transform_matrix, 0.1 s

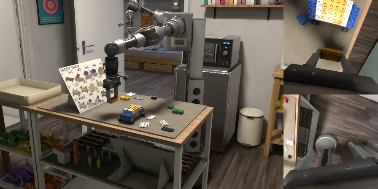R 404 -215 352, 0 0 -100, 0 -100 0, 110. L 498 653 120, 0 0 -100, 51 86 0, 63. Base. Camera 376 2264 637, -3 -96 -29, -100 3 0
right matrix: 1.000 -0.001 0.000 0.404 -0.001 -1.000 0.000 -0.215 0.000 0.000 -1.000 0.352; gripper: 0.110
left matrix: -0.861 0.509 0.000 0.498 0.509 0.861 0.001 0.653 0.000 0.000 -1.000 0.120; gripper: 0.063
base: 0.000 0.000 0.000

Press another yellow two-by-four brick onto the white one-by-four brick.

right matrix: 1.000 -0.001 0.000 0.404 -0.001 -1.000 0.000 -0.215 0.000 0.000 -1.000 0.351
left matrix: -0.989 0.151 -0.001 0.477 0.151 0.989 0.000 0.679 0.001 0.000 -1.000 0.119; gripper: 0.053
